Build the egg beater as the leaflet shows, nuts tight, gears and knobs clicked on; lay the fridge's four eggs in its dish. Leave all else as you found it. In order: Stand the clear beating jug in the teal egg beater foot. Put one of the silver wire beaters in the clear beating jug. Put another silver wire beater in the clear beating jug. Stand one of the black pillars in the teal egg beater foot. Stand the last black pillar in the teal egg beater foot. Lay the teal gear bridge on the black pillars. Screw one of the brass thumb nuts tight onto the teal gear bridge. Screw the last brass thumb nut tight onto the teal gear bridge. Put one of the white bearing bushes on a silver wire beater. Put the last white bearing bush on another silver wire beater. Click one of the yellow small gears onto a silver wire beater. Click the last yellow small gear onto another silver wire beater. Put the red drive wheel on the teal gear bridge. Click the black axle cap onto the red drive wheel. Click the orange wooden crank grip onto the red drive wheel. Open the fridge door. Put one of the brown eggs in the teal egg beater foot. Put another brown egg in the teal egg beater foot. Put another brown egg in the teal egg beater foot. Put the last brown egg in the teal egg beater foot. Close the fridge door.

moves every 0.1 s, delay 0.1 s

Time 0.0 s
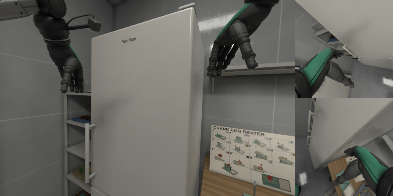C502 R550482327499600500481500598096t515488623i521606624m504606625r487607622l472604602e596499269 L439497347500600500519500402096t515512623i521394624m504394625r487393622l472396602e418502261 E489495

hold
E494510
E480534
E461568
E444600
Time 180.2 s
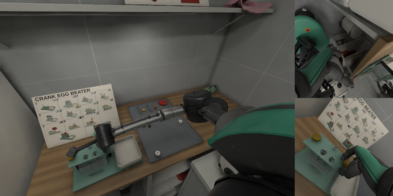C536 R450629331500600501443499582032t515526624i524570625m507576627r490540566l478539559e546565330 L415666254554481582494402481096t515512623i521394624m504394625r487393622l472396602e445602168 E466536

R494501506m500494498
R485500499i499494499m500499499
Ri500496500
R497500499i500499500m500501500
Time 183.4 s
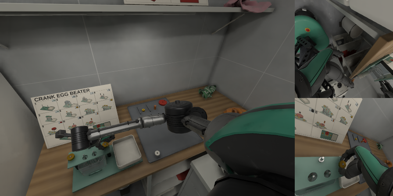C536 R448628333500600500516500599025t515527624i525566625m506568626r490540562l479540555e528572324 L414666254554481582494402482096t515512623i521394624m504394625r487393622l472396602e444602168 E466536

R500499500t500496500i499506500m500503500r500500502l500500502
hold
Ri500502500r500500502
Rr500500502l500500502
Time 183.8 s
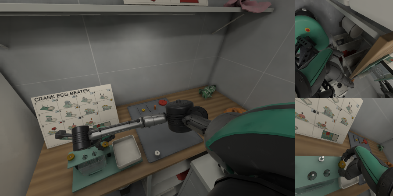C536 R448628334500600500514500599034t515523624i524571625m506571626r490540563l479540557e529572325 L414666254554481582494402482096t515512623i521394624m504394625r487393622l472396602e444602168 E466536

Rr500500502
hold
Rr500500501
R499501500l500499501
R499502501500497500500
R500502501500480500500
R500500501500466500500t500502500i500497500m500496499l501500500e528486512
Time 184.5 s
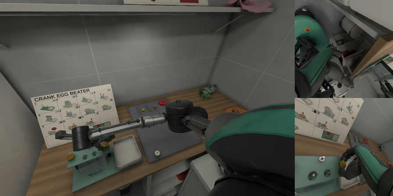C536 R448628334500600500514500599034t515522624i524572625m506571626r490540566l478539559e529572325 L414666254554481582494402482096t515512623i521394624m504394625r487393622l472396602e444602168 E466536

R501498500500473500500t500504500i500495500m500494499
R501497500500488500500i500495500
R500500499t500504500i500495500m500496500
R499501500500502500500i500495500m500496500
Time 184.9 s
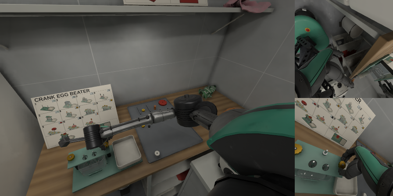C536 R448628334500600500479500598027t515525624i524567625m506566625r490540566l479539559e536568328 L414666254554481582494402482096t515512623i521394624m504394625r487393622l472396602e444602168 E466536

R499501500500513500500t500498500i500495500m500501500
R500501500500525500500i500495500
R500501499500531500500t501502500i500499500m500499500
R500500499500529500500t501513497i499495498m500493498r500500499l500500499e476508490
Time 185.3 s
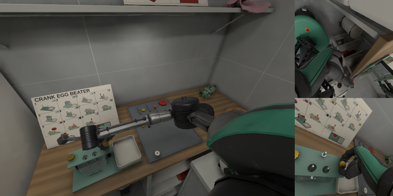C536 R448628334500600500490500600025t515525624i524563626m506566625r490540566l479539559e533570326 L414666254554481582494402482096t515512623i521394624m504394625r487393622l472396602e444602168 E466536

R500500499500519500500t502523494i498490496m500488496r500500497l500500497
R501499499t502525492i498488496m500487495r500500498l500500498
Rt502517495i498494497m499491496
R502498500500497500500t501503499i499503500m499499499r500500501l500500502
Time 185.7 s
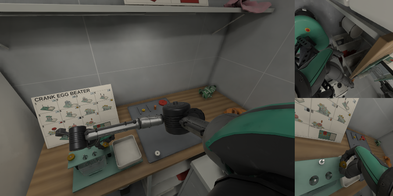C536 R448629334500600500524500597019t514529624i524561625m507566625r490540564l479539557e526573323 L415667254554481582494402482096t515512623i521394624m504394625r487393622l472396602e445602168 E466536

R501498500500493500500t500494501i500509501m500504500r500500502
R502497500500490500500t500492501i500509501m500505500
R501497500500492500500t500493501i500508500l500500501
Rt500497500i500503500m500502500
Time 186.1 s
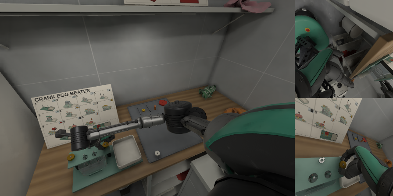C536 R448628334500600500519500598026t515526624i524567626m506569625r490540565l479539559e528572324 L415666254554481582494402482096t515512623i521394624m504394625r487393622l472396602e444602168 E466536

hold
Ri500499500
hold
hold
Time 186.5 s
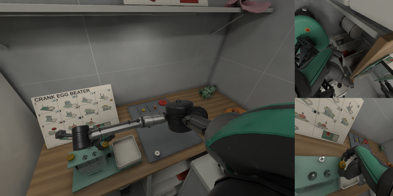C536 R448628334500600500513500599035t515522624i524572626m506572625r490540566l478539559e529572325 L414666254554481582494402482096t515512623i521394624m504394625r487393622l472396602e444602168 E466536

hold
R501489500
R502479500500499500500t500498500i500502500m500502500
R510482501500494500500
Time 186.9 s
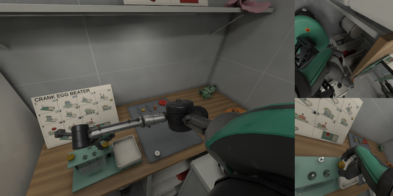C536 R448625334500600500513500599035t515522624i524571626m506572625r490540566l478539559e529571325 L414666254554481582494402482096t515512623i521394624m504394625r487393622l472396602e444602168 E466536

R520494501500489500500
R529504502500485500500e539491510
R532508501500482500500
R533510501500481500500
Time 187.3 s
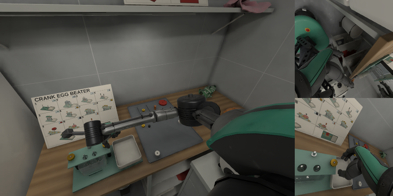C536 R457623334500600500496500600038t515520624i524573626m506574625r490540566l478539559e539568328 L414666254554481582494402482096t515512623i521394624m504394625r487393622l472396602e444602168 E466536

R533510501500481500500
R533511501500481500500
R533510501500481500500
R533511501499482500500
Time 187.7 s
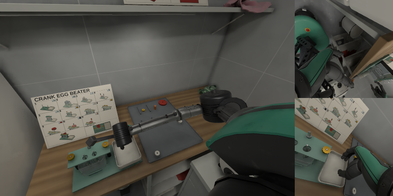C536 R470627335500600500469499595038t515520624i524573626m506574625r490540566l478539559e559564329 L414666254554481582494402482096t515512623i521394624m504394625r487393622l472396602e444602168 E466536

R533511502499482500500
R533510502500481500500
R533510501500481500500
R533511501500481500500
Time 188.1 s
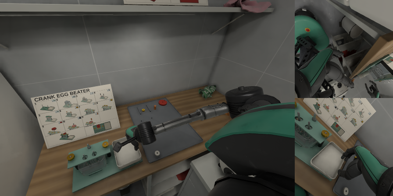C536 R484632335500600500445500583038t515520624i524573626m506574625r490540566l478539559e577558324 L414666254554481582494402482096t515512623i521394624m504394625r487393622l472396602e444602168 E466536

R533511502500482500500
R533510502500482500500
R533510501499481500500
R532511502499481500500
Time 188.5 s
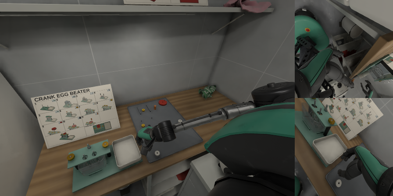C536 R496636336500600501427500568038t515520624i524573626m506574625r490540566l478539559e591551317 L414666254554481582494402482096t515512623i521394624m504394625r487393622l472396602e444602168 E466536

R531511502499482500500
R527509501500485500500
R522506501500488500500
R512503500500493500500
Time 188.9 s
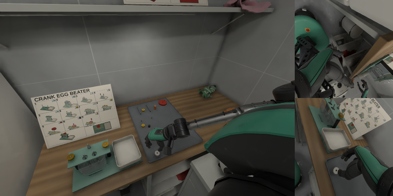C536 R510641337500600500411500546038t515520624i524573626m506574625r490540566l478539559e599545311 L414666254554481582494402482096t515512623i521394624m504394625r487393622l472396602e444602168 E466536

R504501501
hold
hold
hold
R500505500
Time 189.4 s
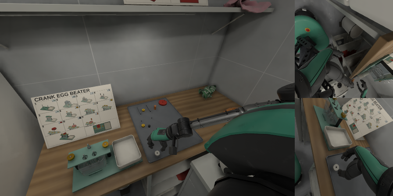C536 R512641337500600500409500542038t515520624i524573626m506574625r490540566l478539559e601543309 L414666254554481582494402482096t515512623i521394624m504394625r487393622l472396602e444602168 E466536

R500512500
R500518500
R500520501
R500520500
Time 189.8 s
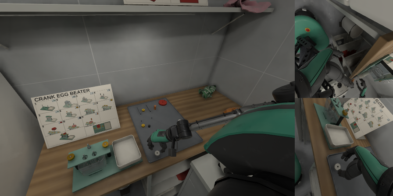C536 R512646337500600500409500542038t515520624i524573626m506574625r490540566l478539559e599545311 L414666254554481582494402482096t515512623i521394624m504394625r487393622l472396602e444602168 E466536

R500517500t500503500i500496500m500497500
R501510500t500506500i500494500m500495500
R500504500i500494500m500495500
R500502500t500505500i500494500m500495500
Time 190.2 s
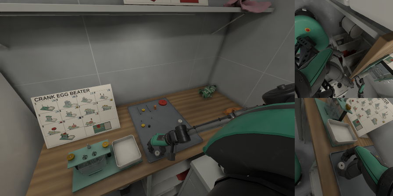C536 R512652337500600500409500542033t515523624i524570626m506571625r490540566l478539559e597549313 L414666254554481582494402482096t515512623i521394624m504394625r487393622l472396602e444602168 E466536

Rt500504500i500494500m500495500
R500501500t500504500i500494500m500495500
R500501500t500499500i500498500m500495500
Rt500499500m500495500
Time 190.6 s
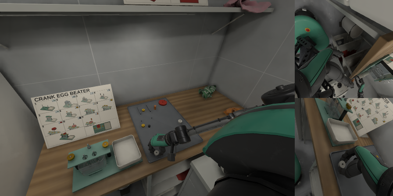C536 R512653337500600500409500542022t515527625i524564626m506565625r490540566l478539559e596549313 L414666254554481582494402482096t515512623i521394624m504394625r487393622l472396602e444602168 E466536

Rt501505499i499496499m500499499
Rt501512497i499494498m500498498r500501498l500500498
Rt501514497i499494498r500500497l501500497
R500498500t501512497i499494498m500496499r500500497
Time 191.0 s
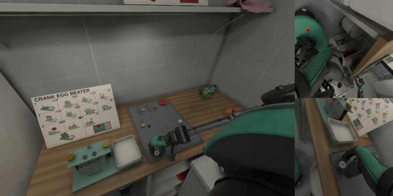C536 R512653337500600500409500542021t515527625i524562626m506563625r490540566l478539559e596549313 L414666254554481582494402482096t515512623i521394624m504394625r487393622l472396602e444602168 E466536

R500488500r500500497l501501497
R499475500i499493498m500495498r500500497
R496462499r500500497l500500498
R490455498t501511497r500500497l500500498
